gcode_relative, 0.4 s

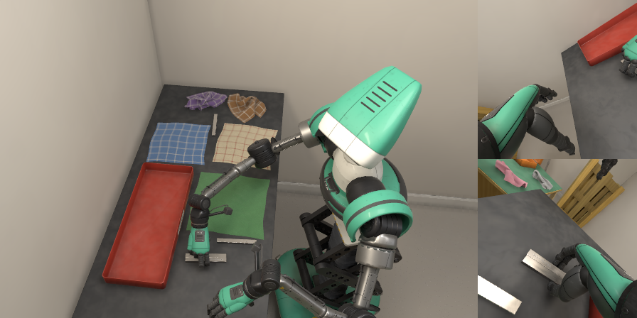R 558 59 864, 0 0 -100, 15 99 0, 33, tips 15 23 124, 24 73 124, 6 70 124, -10 43 56, -22 42 51. L 497 330 1034, 0 0 -100, -100 0 0, 96, tips 15 12 123, 21 -106 124, 4 -106 125, -13 -107 122, -28 -104 102. Base. Camera 551 836 2229, -10 -67 -74, -99 15 0

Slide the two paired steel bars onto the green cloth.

T1 G91 G1 X-0.2 Y0.0 Z-1.8 A1.7 B-0.2 C0.0 S33.0
T1 M100 (index) 0.0 -1.3 0.7
